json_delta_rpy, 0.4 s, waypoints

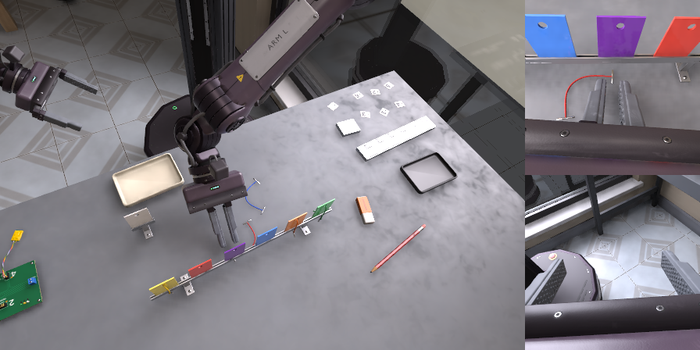R 410 -52 807, -30 80 -52, 93 36 1, 110. L 569 409 825, 56 56 -62, 70 -71 0, 14. Camera 749 499 1410, -50 -12 -86, -38 92 9

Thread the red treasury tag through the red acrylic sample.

{"right": {"position": {"x": -0.1, "y": 0.0, "z": 0.0}, "rotation": {"roll": 0.1, "pitch": 0.0, "yaw": 0.0}}, "left": {"position": {"x": 1.4, "y": 1.7, "z": 0.2}, "rotation": {"roll": -0.1, "pitch": 0.0, "yaw": -0.1}}}
